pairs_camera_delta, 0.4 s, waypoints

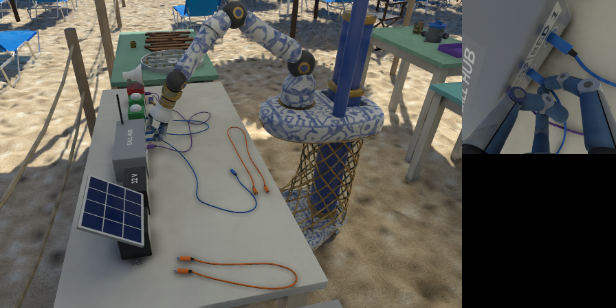R -310 -65 1347, -45 80 41, 87 27 41, 22, tips 0 28 103, 9 12 140, -7 11 139. Base. Camera 735, 1 -84 -54

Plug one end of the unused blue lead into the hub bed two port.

position x=+11 y=-4 z=+0 rotation rx=-0.5 ry=-1.0 rz=+1.4 grip=+3 thumb thumb_x=+0 thumb_y=-49 thumb_z=+30 index index_x=+9 index_y=-4 index_z=-11 middle middle_x=-12 middle_y=-2 middle_z=-11 | base forward=+1 left=+0 turn_left=+0.0
